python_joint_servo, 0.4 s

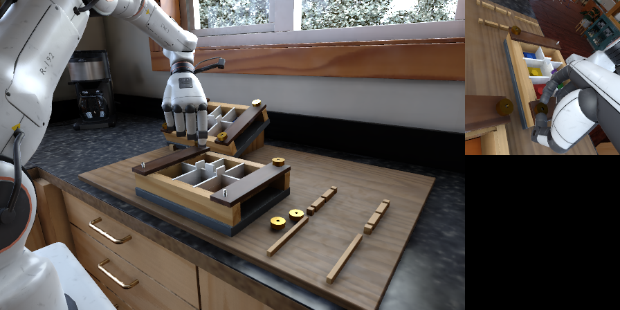R joints -34 40 68 -64 134 108, 555 242 88, 1 -1 -100, -56 -83 0, 7, tips 23 46 154, 29 87 157, 9 62 91, -14 58 82, -30 58 74. Torso joints 520. Base. Camera 76 -392 334, 65 68 -33, 72 -70 -3
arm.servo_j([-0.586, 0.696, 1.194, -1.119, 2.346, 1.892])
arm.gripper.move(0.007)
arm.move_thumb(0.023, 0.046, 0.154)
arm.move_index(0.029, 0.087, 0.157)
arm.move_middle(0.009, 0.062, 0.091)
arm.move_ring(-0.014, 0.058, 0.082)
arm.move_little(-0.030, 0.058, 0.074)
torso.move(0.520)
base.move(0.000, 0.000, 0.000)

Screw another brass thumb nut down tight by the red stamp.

arm.servo_j([-0.473, 0.793, 1.032, -0.991, 2.569, 2.185])
arm.gripper.move(0.000)
arm.move_thumb(0.024, 0.047, 0.154)
arm.move_index(0.028, 0.085, 0.156)
arm.move_little(-0.031, 0.059, 0.074)
